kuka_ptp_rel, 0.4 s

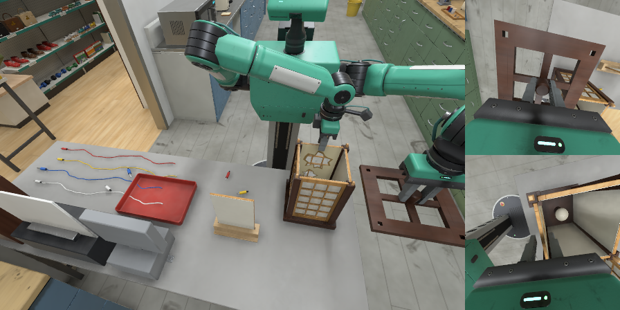R joints 129 -1 -103 107 -55 70 8, 368 126 274, 1 0 -100, 100 -2 1, 26. L joints 120 49 -102 94 -71 99 -136, 593 303 342, 1 0 -100, 0 -100 0, 27. Torso joints 616. Base. Camera 949 -17 819, -65 -20 -73, -21 97 -8

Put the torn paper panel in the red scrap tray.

R: PTP_REL {A1 -0.34, A2 -0.18, A3 -0.34, A4 0.17, A5 -0.43, A6 -0.38, A7 0.19}
L: GRIP(0.0)
